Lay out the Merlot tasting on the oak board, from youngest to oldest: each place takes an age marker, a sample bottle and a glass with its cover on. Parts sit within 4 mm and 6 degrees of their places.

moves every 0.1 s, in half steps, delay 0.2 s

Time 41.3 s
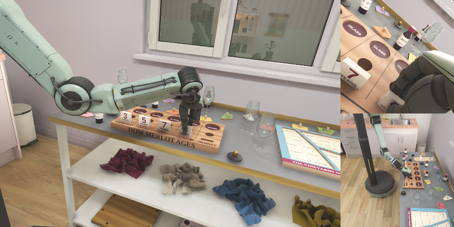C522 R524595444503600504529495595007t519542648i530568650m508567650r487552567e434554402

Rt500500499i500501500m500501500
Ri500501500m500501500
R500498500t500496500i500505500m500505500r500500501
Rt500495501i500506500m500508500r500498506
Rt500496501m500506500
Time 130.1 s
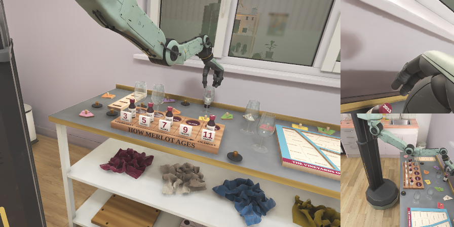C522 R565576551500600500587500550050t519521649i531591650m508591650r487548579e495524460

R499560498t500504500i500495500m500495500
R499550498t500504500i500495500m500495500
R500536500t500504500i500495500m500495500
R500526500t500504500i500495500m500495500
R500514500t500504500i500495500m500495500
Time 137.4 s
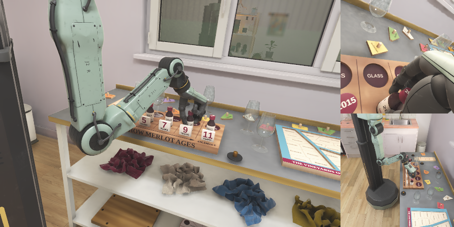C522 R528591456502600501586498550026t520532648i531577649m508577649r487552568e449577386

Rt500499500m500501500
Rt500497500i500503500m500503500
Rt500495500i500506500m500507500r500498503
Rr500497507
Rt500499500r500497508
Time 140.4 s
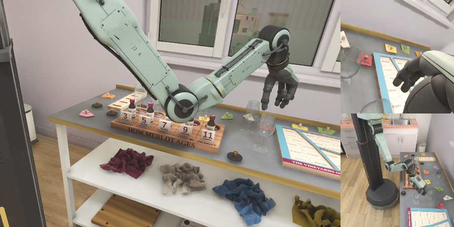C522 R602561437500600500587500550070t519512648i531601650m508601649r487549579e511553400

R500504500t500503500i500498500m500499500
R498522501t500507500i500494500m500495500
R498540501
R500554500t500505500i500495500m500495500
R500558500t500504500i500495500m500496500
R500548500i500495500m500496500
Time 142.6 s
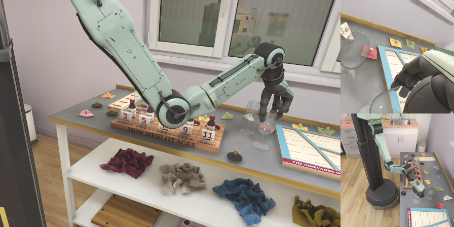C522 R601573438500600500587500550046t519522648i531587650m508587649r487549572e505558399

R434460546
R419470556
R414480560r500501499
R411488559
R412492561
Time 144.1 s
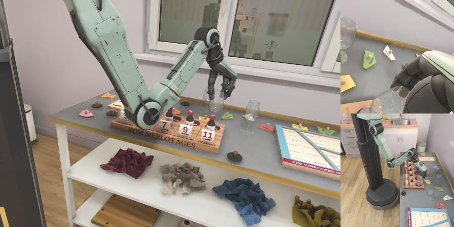C522 R557566468500600500586500550046t519522649i531588650m508587650r487551567e483567410

hold
R500506500
R499514503
R499516503
R500514500
R501512497502500499500
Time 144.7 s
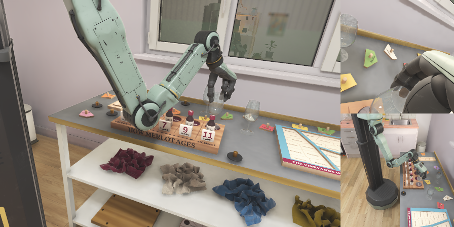C522 R557569468500600500586500550046t519522649i531588650m508587650r487551567e482567410

R499510496
R499506498502500499500
hold
hold
Rt501509499i499495499m500496499
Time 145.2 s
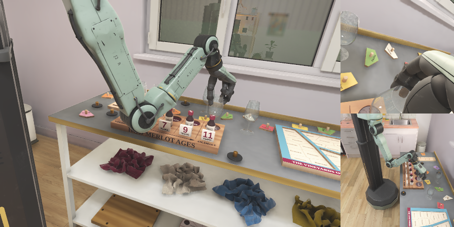C522 R557571468500600502586499550046t519522649i531588650m508587649r487551567e480568408

R500500500t501500500i500499500m500499500
Rt500499500i500501500m500501500
hold
Rt499500500i500501500m500501500
Rt500499500i500501500m500501500
Rt500495500i500506500m500506500r500500501
Rt500494500i500507500m500508500r500498506
R500498500t500497500m500506500r500499506
Rt501500500r500499507
Rt500501500r500499506
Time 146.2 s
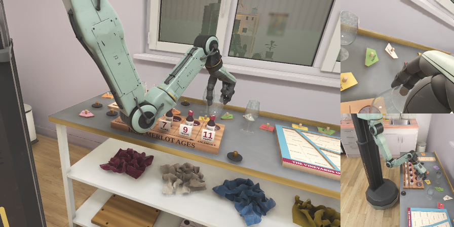C522 R557571468500600502586499550059t519516649i531594650m508594650r487551570e480568408

R500492500t500501500r500499505e500492500
R500476500r500499503e500476500
R500460500e500462500
R500450500e503456501
R500448500e505456502
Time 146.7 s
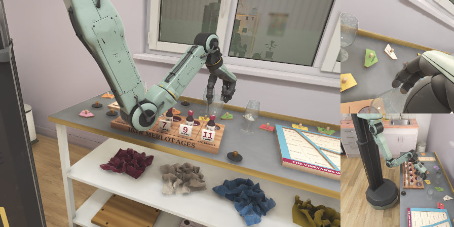C522 R557568468500600502586499550062t519516649i531596650m508596650r487549579e480566408

R500456500e503458501
R500460500e500460500
R500462500e499460498
R500460500e499460498
R500466500e497462497
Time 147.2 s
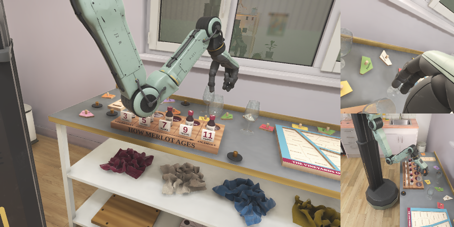C522 R557555468500600502586499550062t519516649i531596650m508596650r487548579e481554409

R500480500e494472496
hold
hold
hold
hold
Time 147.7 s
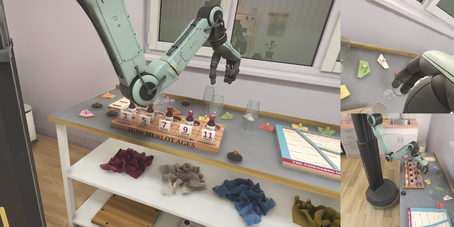C522 R557548468500600502586499550062t519516649i531596650m508596650r487548579e480546408

hold
R500502517t500497500i500503500m500503500
R502504540500496500500t500495500i500505500m500505500
R503508565500492500500t500496500
R506510585500488500500
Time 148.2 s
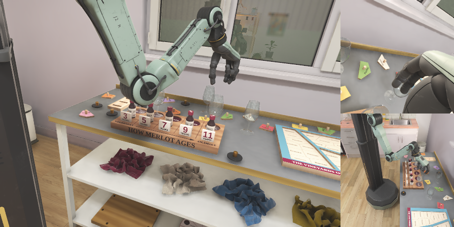C522 R557549470500600502586499551065t519514649i531598650m508598650r487548579e480546409

R506510596500484500500
R506510600499482498500
R504512603499480498500
R504514603502478499500
R506516602502480499500
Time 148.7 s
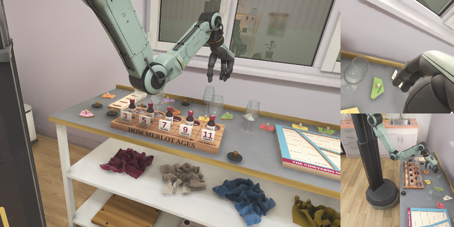C522 R559552495500600500578500562071t519511649i531601650m508601650r487548579e485540420

R507518598502482499500
R503520588502484499500
R503524571501490497500
R503524548503494497500
R502520527504496499500
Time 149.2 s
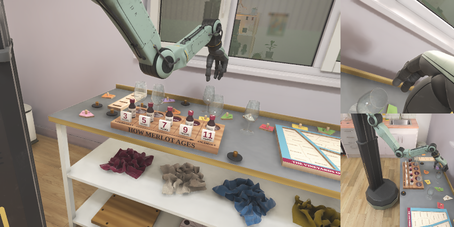C522 R560557521499600499566501575071t519511649i531601650m508601650r487548579e491530434

R502512510
R501504502
hold
hold
R500518500t500504500i499497500m500497500
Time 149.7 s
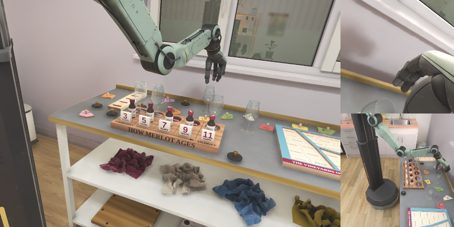C522 R561561527500600500565500576071t519511649i531601650m508601650r487548579e492527437

R500540500t500506500i499496500m500495500
R499556498i500495500m500495500
R500558500t500504500i500495500m500495500
R499548498t500504500i500495500m500495500
R499532498i500495500m500495500
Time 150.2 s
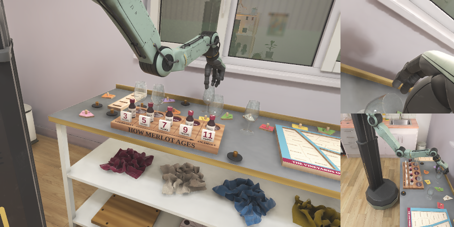C522 R561570527500600500565500576060t519517649i531597650m508596650r487548579e491529436

R500514500t500504500i500494500m500495500
R500504500t500499500i500494500m500495500
Ri500494500m500495500
Rt500501500i500499500m501500500
Rt501510499i500498499m500499499r500500499
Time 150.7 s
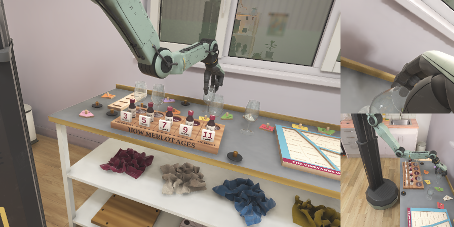C522 R561576527500600500565500576050t519519649i531588650m508588650r487548579e490530435

Rt501517498i499495499m500496499r500500496
Rt501519497i499491498m499492498
Rr500500496
R500498500t502518497i499489498m500490498r500500497
R500486500r500500497
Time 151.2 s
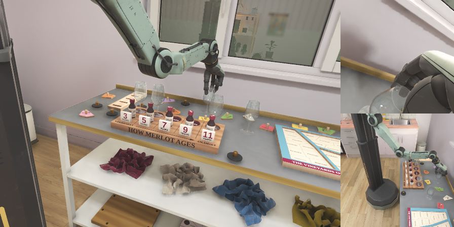C522 R561576526500600500565500576047t519522649i531588650m508588650r487548576e490530435

R500474500r500501497
R500472500
R497474497m499492497r500501497
R484468485
R464464467r500501497
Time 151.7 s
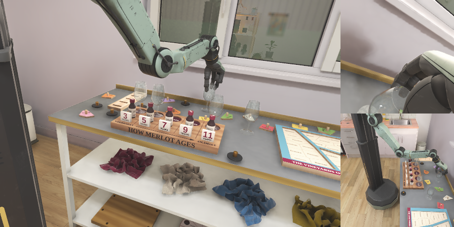C522 R560572526500600501565499576047t520522649i531587650m508587650r487549571e490530435

R445466450
R432472438
R425480432t501519497m500492498r500501499
R424488428
R424492428
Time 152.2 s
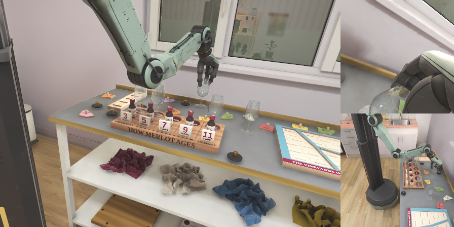C522 R547563514501600501565498576047t520522649i531587650m508587649r487551568e483538427

R421494427
R421496427
R422500429
R428508433
R437514440
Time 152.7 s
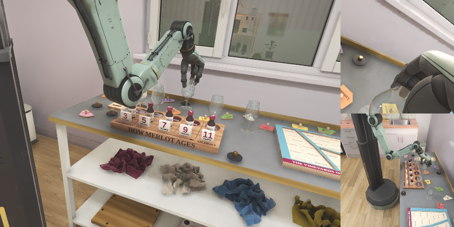C522 R526561495501600501565498576047t520522649i531587650m508587650r487551567e467549411

R457512460
R480508482
R494514496
R500520500
R500516500498500501500
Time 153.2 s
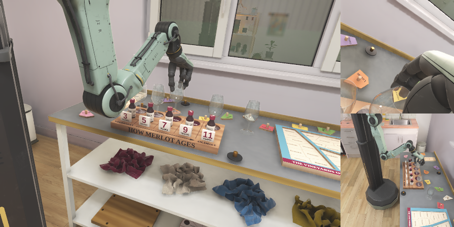C522 R514563484501600501565499576047t520522649i531587650m508587650r487551567e457553398

hold
hold
hold
R499506498t500519496
R501514497
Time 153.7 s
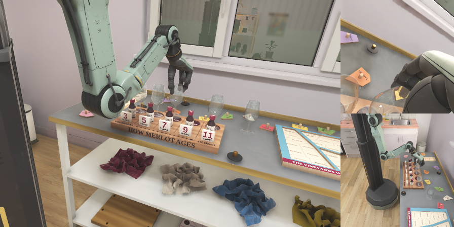C522 R514566484500600500565500576047t520522649i531587650m508587650r487551567e456553397

R501516497
R500516500
R500514500
R501510502
hold
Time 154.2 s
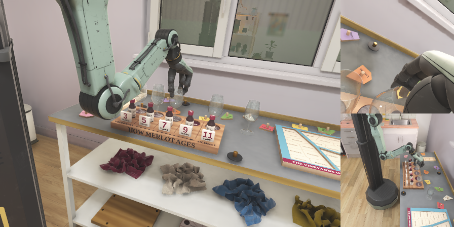C522 R514570483500600500565500576046t519522649i531587650m508587650r487551567e455553395

hold
Rt501514498i499492499m500494498
Rt500505500i500497500m500498500
Rt500499500i500501500m500501500
hold
Ri500501500m500501500
R500500500t500499500i500501500m500501500
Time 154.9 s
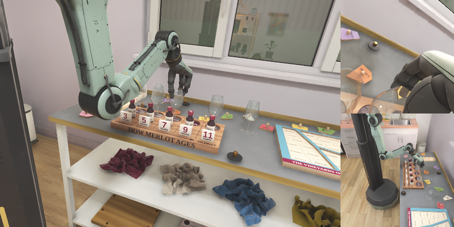C522 R514571483500600500565500576050t519520649i531589650m508589650r487551567e455553395

Rt500498500i500503500m500503500
Rt501494500i500507500m500507500r500499504
Rt501496500r500498506
Rt501499500r500499507
R500496500t500501500r500499507
R499482498t500497500i500504500m500504500r500499506
R500462500t500495500i500505500m500505500r500499504
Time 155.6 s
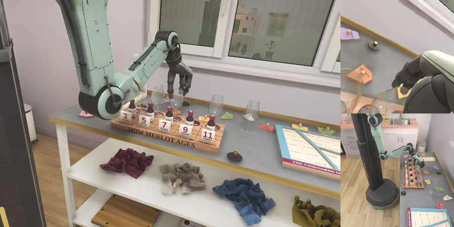C522 R514571483500600500565500576062t519515649i531596650m508596650r487550573e455554395

R500438500t500496500
R504426500r500500501
R529446498
R560474495
R586488491
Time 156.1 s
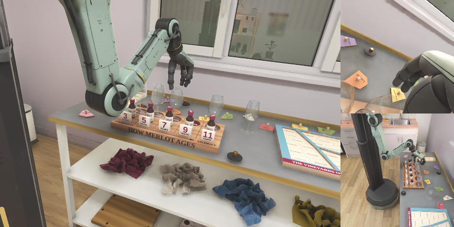C522 R514558483500600500565499576070t519511649i531601650m508601650r487548579e459552400

R599492491
R603496489
R603498489
R601500490
R603502489
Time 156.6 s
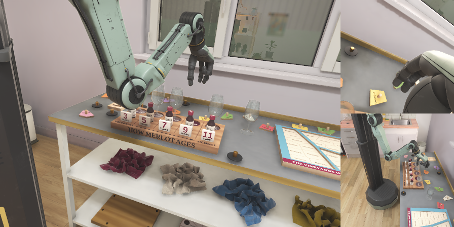C522 R537554481499600500565501576071t519511649i531601650m508601650r487549580e472548407

R603502489
R603502489
R603502489
R603504489
R602508492
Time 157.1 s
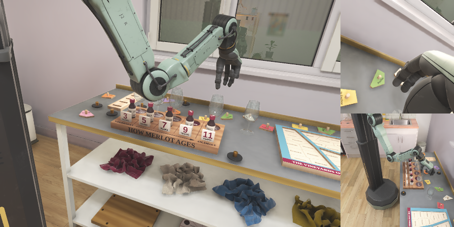C522 R566555478499600500564501576071t519511649i531601650m508601650r487549580e489541411

R599510491
R588514490
R573518494501500497500
R548520497
R527520498
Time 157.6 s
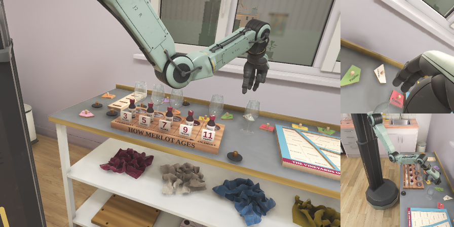C522 R593557475499600500564501576071t519511649i531601650m508601650r487549580e506530413

R511512500
R501504502
hold
hold
hold
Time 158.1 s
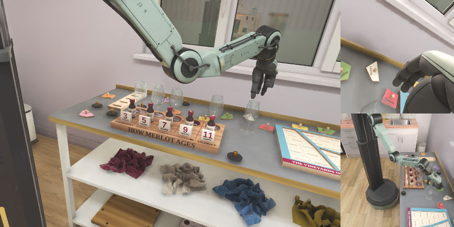C522 R601561474500600500564500576071t519511649i531601650m508601650r487549580e511527413

R500500500
R500510500t500504500i500497500m500496500
R500530500t500506500i500495500m500495500
R500548500m500495500
R500558500t500504500i500495500m500495500
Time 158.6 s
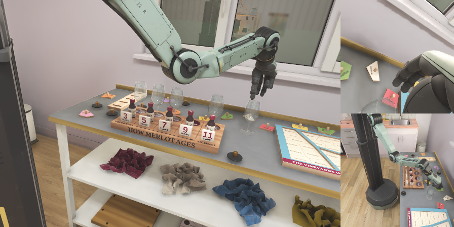C522 R601563475500600500564500576067t519513649i531599650m508599650r487549580e510527413

R500556500t500504500i500495500m500495500
R500542500t500504500i500495500m500495500
R500522500t500504500i500494500m500495500
R500508500t500499500i500494500m500495500
Ri500494500m500495500
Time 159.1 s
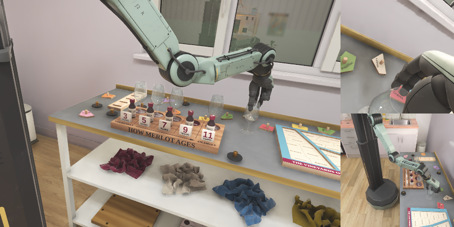C522 R601576474500600500564500577052t520520649i531591650m508591650r487549580e508529412

Ri500500499m500495500
Rm500495500
Rt500505500i500497500m500499500
Rt501512499i499492500m500496499r500500498
Rt501519497i499490498m500493497r500500496
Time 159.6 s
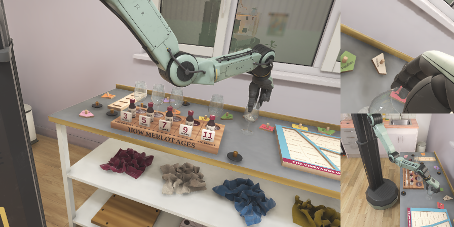C522 R601577475500600500564500576050t519517649i531588649m508585650r487549580e508530412

Rt501520497i499490498m500492497
Rt501520497i499489498m500490497r500500496
R500498500r500500497
R498486501m500491497r500500497
R500474500r500501497
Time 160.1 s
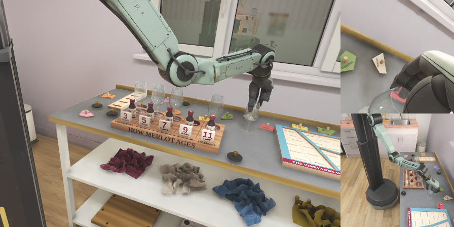C522 R601576474500600500564500576046t519520649i531585650m508584650r487549574e508530412

R500472500
R499474503r500501497
R491466516
R479458536t502520497r500501497
R464464563
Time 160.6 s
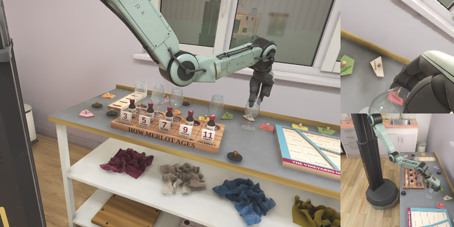C522 R601570475500600500565500576046t519519649i531585650m508584650r487550570e508529412

R448478579
R433488577
R418492561
R406492540
R400492523
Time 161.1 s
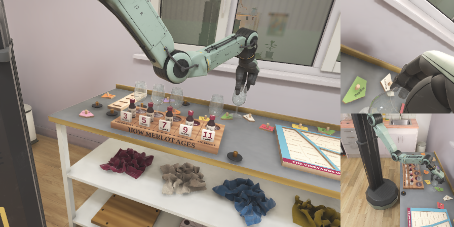C522 R587563493500600500565500576046t519519649i531585650m508584650r487551568e504529420

R395492510
R395492499
R399494482
R404494466
R415494444
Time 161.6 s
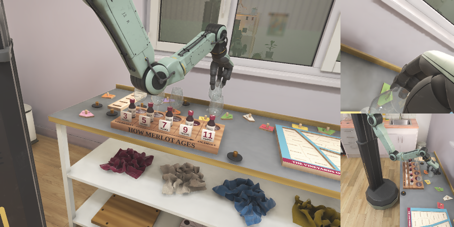C522 R558561497501600501565499576046t519519649i531585650m508584650r487551567e487540419

R428498427
R443508423
R460518432
R477518455
R491514482
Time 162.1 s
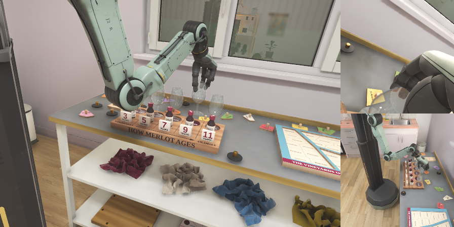C522 R538561480501600501565499576046t519519649i531585650m508584650r487551567e470550405

R499516496
R502520499
R502514499
hold
hold
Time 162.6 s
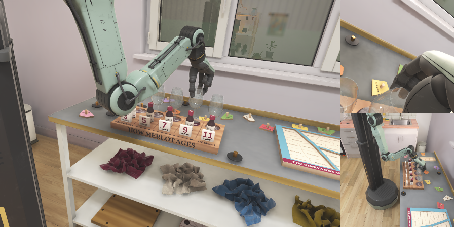C522 R536566476500600500564500576046t519519649i531585650m508584650r487551567e465552400

hold
R498506501
R497514503
R499518503
R500516500
R501514497503500501500
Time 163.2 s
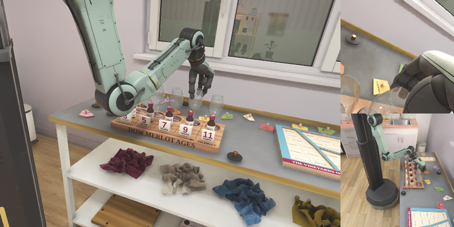C522 R536568476500600500564500576046t519519649i531585650m508584650r487551567e464552399

R503510497
R503504497503500501500
hold
hold
Rt502515498i499492498m500494498r500501500
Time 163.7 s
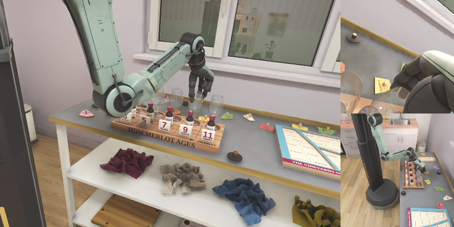C522 R536571476499600502564499576046t519519649i531585650m508584650r487551567e463552398

Rt501505500i500497500m500498500
R500500500t500499500i500501500m500501500r500499500
Rr500499500
Rt500499500i500501500m500501500
hold
Rt500497500i500503500m500503500
Rt500494500i499509500m500509500r500499503
Rt500496500i499509500m500510500r500499506
Rt500499500r500500508
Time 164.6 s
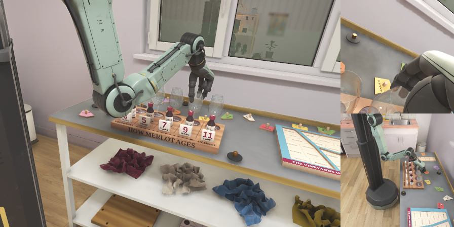C522 R536571476499600502564499576052t519516649i531588650m508587650r487550567e463552398

R500496500t500502500i500501500m500502500r500499507
R500482500t500503500r500499505
R500464500r500499503
R500448500r500500502
R500440500
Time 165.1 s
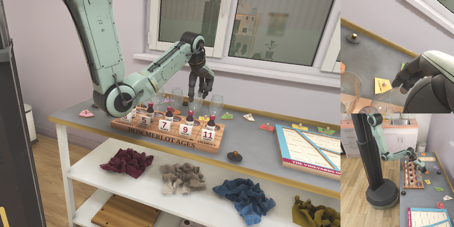C522 R536569476499600502564499576063t519514649i531596650m508596650r487549577e464552398

R501448502
R500464500
R500482500
hold
hold
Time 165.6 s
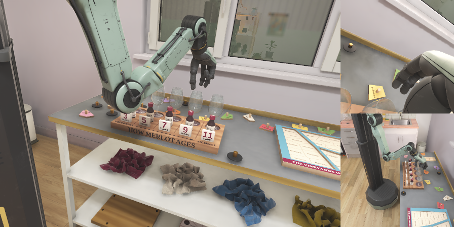C522 R536556476499600502564499576061t519515649i531596650m508596650r487549579e469550403

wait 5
Ri500502500m500499499
Rt500494501i498509501m499487494
Rt500483501i494519501m498469477
Rt501477499i493520499m499462456
Rt501481498i493516497m501475452
Rt500488498i494510497m501489468
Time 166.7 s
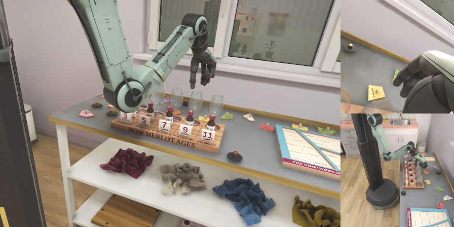C522 R536555476499600502564499576066t519508650i528608652m507579640r487549579e469550403

Rm501497487
Ri499502499m500499495
hold
hold
hold
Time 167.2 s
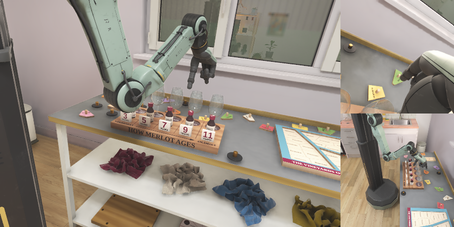C522 R536555476499600502564499576082t520487648i519625648m508552591r487549579e469550403

R482500504500498500500t500507501i500490502
R462500512t500511501i500487502
R439500521498496501500t500512501i500486501
R419498528498494501500t500511500i500489500
R408496533500492500500t500511500i500490500
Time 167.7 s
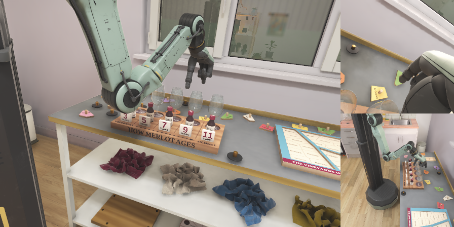C522 R532555477499600502564499577071t520494649i520616650m507552590r487549579e467551403

R402498535500492500500t500511500i500490500
R402498535500490500500t500511500i500489500
R402498535501490502500t500510500i500489500
R402498535501490502500t500510500i500489500
R400498535501488502500t500509500i500494500
